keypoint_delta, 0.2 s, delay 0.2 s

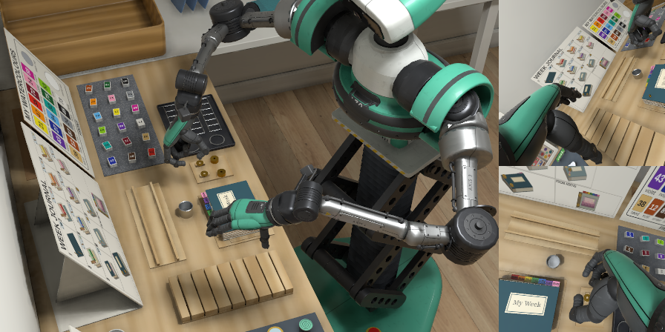R -131 1448 1488, 46 86 -20, -88 47 -2, 21, tips 16 20 107, 17 69 108, 6 44 74, -10 41 66, -22 39 59. L -10 1347 1167, -21 98 8, 93 22 -29, 96, tips 15 12 123, 21 -106 124, 4 -106 125, -13 -107 122, -28 -104 102. Base. Camera 1553, 1 70 71, 100 -1 0

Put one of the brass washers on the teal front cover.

R516502498465528546474510516t500503499i499499500m501500500r500500501l500500500 L500500500 B500500500
